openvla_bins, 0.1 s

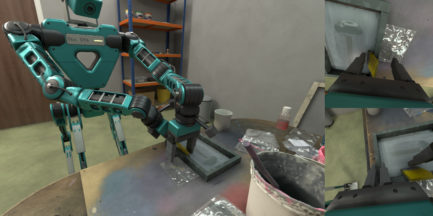R 44 120 607, 55 59 59, 54 29 -79, 13. L 61 152 513, -8 91 41, -84 16 -52, 74. Camera 344, 2 -94 -34

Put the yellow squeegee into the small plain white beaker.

128 128 128 128 128 128 1 135 122 130 128 128 128 92
